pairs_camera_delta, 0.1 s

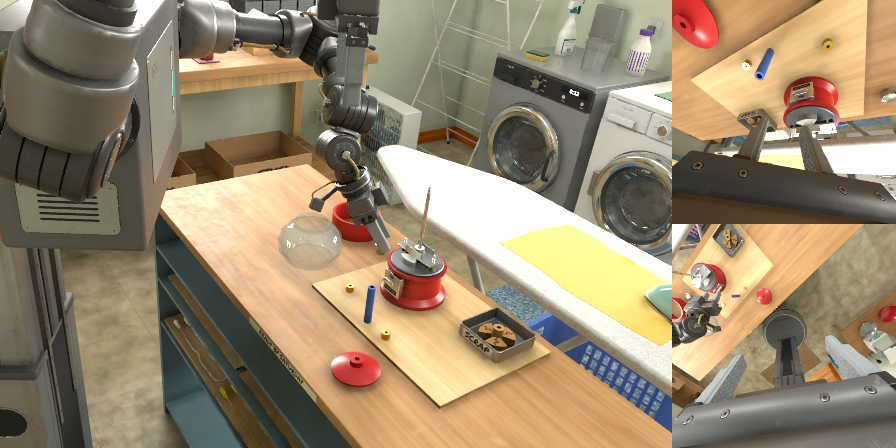R 15 -183 841, -8 87 49, 7 49 -87, 110. L 95 31 1306, 44 81 40, 7 -47 88, 43. Base. Camera 828, 8 -87 -49

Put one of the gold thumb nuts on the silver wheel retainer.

R: position x=+0 y=+0 z=+0 rotation rx=+0.1 ry=+0.0 rz=+0.0 | L: position x=-8 y=+13 z=-27 rotation rx=+1.5 ry=-14.7 rz=-3.3 grip=-3 | base forward=+0 left=+0 turn_left=+0.0
